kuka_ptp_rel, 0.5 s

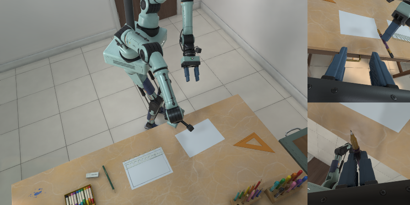R joints 26 51 -31 59 26 84 135, 361 -455 818, -15 47 -87, -18 -88 -44, 10. L joints -34 49 0 114 151 29 9, 376 -232 900, 38 -77 -50, -80 -55 23, 44. Torso joints 328. Camera 626 -1130 1882, -31 54 -78, 92 39 -10

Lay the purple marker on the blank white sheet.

R: PTP_REL {A1 2.50, A2 0.63, A3 3.19, A4 0.67, A5 12.02, A6 -0.80, A7 13.31}
R: GRIP(0.0)
L: PTP_REL {A1 -0.97, A2 13.26, A3 4.07, A4 -17.58, A5 0.78, A6 -3.98, A7 1.71}
L: GRIP(30.3)
